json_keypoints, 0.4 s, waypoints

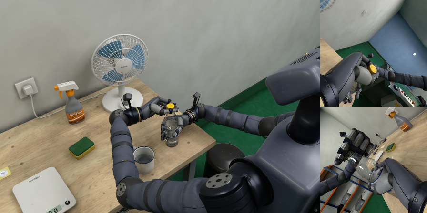R 508 21 974, -63 78 6, 78 63 -2, 10, tips 16 28 121, 22 59 123, 5 47 123, -12 52 120, -28 75 109. L 519 -19 1080, -78 -62 -8, -63 78 0, 0, tips 18 -37 122, 17 -51 121, 7 -45 58, -10 -43 56, -22 -42 50. Camera -119 570 1849, 59 -47 -66, -62 -78 0
{"right": {"points": [583.8, -72.1, 967.1, 496.7, 11.6, 974.2, 519.8, 30.3, 973.6], "thumb": [16.2, 27.9, 121.5], "index": [22.2, 58.6, 123.2], "middle": [5.1, 46.7, 123.3], "ring": [-11.5, 52.3, 119.9], "little": [-27.7, 75.0, 109.2]}, "left": {"points": [612.5, 56.1, 1090.1, 513.1, -11.1, 1080.2, 525.7, -26.7, 1080.1], "thumb": [18.5, -36.7, 121.6], "index": [17.5, -51.5, 121.3], "middle": [6.5, -44.9, 58.1], "ring": [-10.4, -43.1, 56.0], "little": [-22.3, -42.0, 50.4]}}

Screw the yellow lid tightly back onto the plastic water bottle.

{"right": {"points": [583.2, -71.6, 964.4, 498.6, 13.8, 972.4, 514.3, 27.0, 972.1], "thumb": [15.2, 61.9, 108.5], "index": [20.0, 43.7, 117.6], "middle": [4.3, 41.5, 121.1], "ring": [-12.0, 50.1, 119.3], "little": [-26.7, 74.0, 109.2]}, "left": {"points": [613.1, 55.6, 1091.9, 512.8, -10.2, 1081.7, 525.1, -25.9, 1081.7], "thumb": [18.0, -68.6, 103.7], "index": [22.3, -26.2, 107.0], "middle": [6.7, -45.4, 62.9], "ring": [-10.7, -42.5, 55.6], "little": [-22.0, -42.0, 50.2]}}
